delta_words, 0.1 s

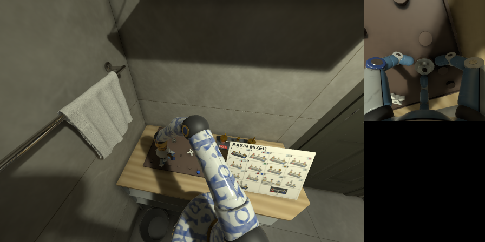R -120 825 440, 0 100 0, -94 0 -34, 48, tips 0 -32 133, 28 16 133, -28 16 133. Base. Camera 833, 0 71 71, 100 0 0

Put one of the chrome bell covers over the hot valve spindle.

R right 0 tipaway 0 close 3t500502500i498499500m503499500 B500500500
